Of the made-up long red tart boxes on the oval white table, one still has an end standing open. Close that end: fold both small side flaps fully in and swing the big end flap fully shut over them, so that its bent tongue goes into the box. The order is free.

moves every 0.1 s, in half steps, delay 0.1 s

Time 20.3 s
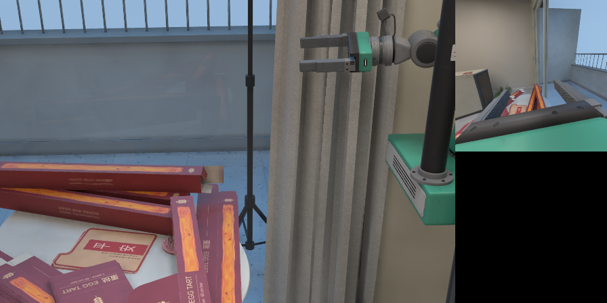C525 R540589581401507513512482598110e694552560

hold
R494510502503500495500
R487524506508500485500
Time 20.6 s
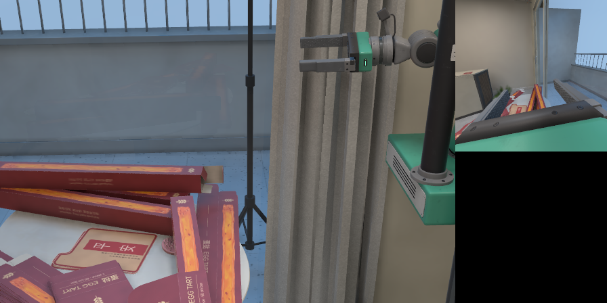C525 R540589581401507513512482598110e694552560

R478540511513498475500
R470550515517496470500
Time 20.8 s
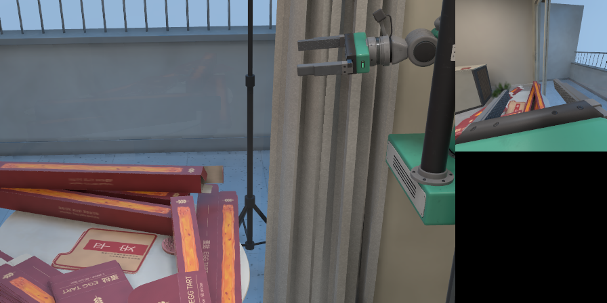C525 R538592582402513514511478597110e692550560

R467556517520496467500
R466560519522494468500
